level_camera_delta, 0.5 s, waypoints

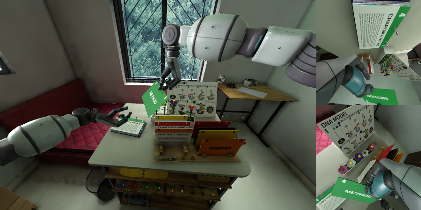R 23 233 549, -62 78 -12, 78 62 3, 0, tips 21 50 152, 25 66 155, 8 56 79. L -190 383 534, 84 -45 30, -52 -82 25, 7, tips 21 -39 154, 24 -78 155, 8 -54 93. Base. Head 0 32. Camera 572, 0 53 85, 100 0 0

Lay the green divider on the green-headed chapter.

R447503502488523512500t502512496i502486495m500500500 L514481508521524487499t500500500i500500500m500500500 E500501
